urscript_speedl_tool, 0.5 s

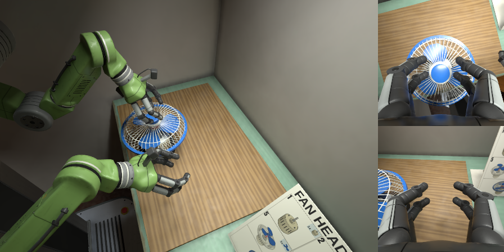R -37 520 273, 73 57 37, 45 0 -89, 50, tips 18 -33 147, 18 33 146, -18 33 147, -18 -33 147. L -117 483 475, 44 90 4, 8 0 -100, 56, tips 18 36 146, 18 -36 147, -18 -35 147, -18 35 147. Base. Camera 1505, -1 76 64, 100 1 0

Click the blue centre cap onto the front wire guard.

speedl(in_tool([0.000, 0.000, 0.000, 0.00, 0.00, 0.00]), a=5) # right
rq_move(154) # right
set_thumb([0.000, 0.000, 0.000]) # right
set_index([0.000, 0.000, 0.000]) # right
set_middle([0.000, 0.000, 0.000]) # right
set_ring([0.000, 0.000, 0.000]) # right
speedl(in_tool([-0.017, 0.000, 0.034, 0.00, 0.00, 0.00]), a=5) # left
rq_move(146) # left
set_thumb([0.000, -0.003, 0.000]) # left
set_index([0.000, 0.002, 0.000]) # left
set_middle([0.000, 0.000, 0.000]) # left
set_ring([0.000, 0.000, 0.000]) # left
set_base([0.000, 0.000, 0.000])
